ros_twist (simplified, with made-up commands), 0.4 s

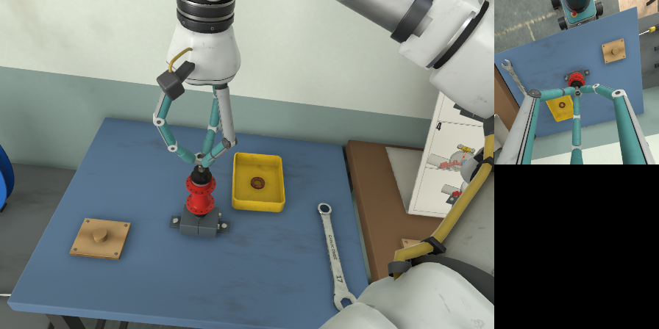R 460 -153 179, 0 0 -100, 74 67 0, 12, tips 0 -10 199, 12 7 199, -12 7 199. Camera 86 -187 554, 70 -6 -71, 2 -99 11

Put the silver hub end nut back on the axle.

twist: {linear: {x: -0.003, y: -0.002, z: -0.003}, angular: {x: 0.00, y: 0.00, z: 0.03}}
gripper: {position: 0.000}
thumb: {thumb_x: 0.000, thumb_y: 0.000, thumb_z: 0.000}
index: {index_x: 0.000, index_y: 0.000, index_z: 0.000}
middle: {middle_x: 0.000, middle_y: 0.000, middle_z: 0.000}
